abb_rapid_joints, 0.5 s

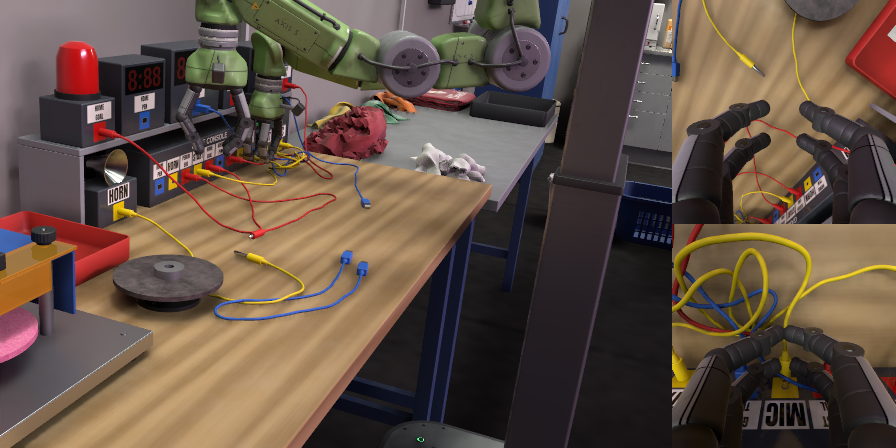R joints -13 18 32 51 138 122 60, 587 -78 41, 4 0 -100, -3 100 0, 0, tips 19 -6 144, 18 7 145, -18 12 146, -18 -10 146. L joints 30 -18 88 47 111 158 -69, 437 399 180, 1 0 -100, 87 50 0, 27, tips 19 22 147, 18 -21 146, -18 -21 146, -18 21 146. Torso joints 765. Base. Camera -148 1423 461, 32 -89 -32, -93 -37 9
T_ROB_R: MoveAbsJ [-13.3,17.7,32.3,50.9,137.5,122.0,59.6], vmax, fine, tool0;
T_ROB_R: g_MoveTo 0.0;
T_ROB_R: Set_thumb [18.9,-5.7,144.4];
T_ROB_R: Set_index [18.4,6.7,144.5];
T_ROB_R: Set_middle [-18.4,11.9,145.9];
T_ROB_R: Set_ring [-18.4,-9.8,145.5];
T_ROB_L: MoveAbsJ [29.5,-17.7,87.6,46.9,111.2,158.3,-68.6], vmax, fine, tool0;
T_ROB_L: g_MoveTo 27.0;
T_ROB_L: Set_thumb [18.8,21.7,146.6];
T_ROB_L: Set_index [18.4,-21.3,146.5];
T_ROB_L: Set_middle [-18.4,-21.2,146.3];
T_ROB_L: Set_ring [-18.4,21.3,146.4];
Set_torso [764.6];
Set_base [0.0,0.0,0.0];

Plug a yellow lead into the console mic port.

T_ROB_R: MoveAbsJ [-12.7,24.3,28.0,46.5,139.8,118.1,61.2], vmax, fine, tool0;
T_ROB_R: Set_thumb [18.9,11.4,134.5];
T_ROB_R: Set_index [18.4,-19.1,128.7];
T_ROB_R: Set_middle [-18.4,-18.9,128.2];
T_ROB_R: Set_ring [-18.4,19.8,127.9];
T_ROB_L: MoveAbsJ [29.3,-17.1,87.2,46.6,111.1,158.2,-68.4], vmax, fine, tool0;
T_ROB_L: g_MoveTo 27.3;
T_ROB_L: Set_thumb [18.8,21.8,146.3];
T_ROB_L: Set_index [18.4,-22.0,146.8];
T_ROB_L: Set_middle [-18.4,-21.4,146.4];
T_ROB_L: Set_ring [-18.4,21.5,146.4];
Set_base [-0.3,0.0,0.0];
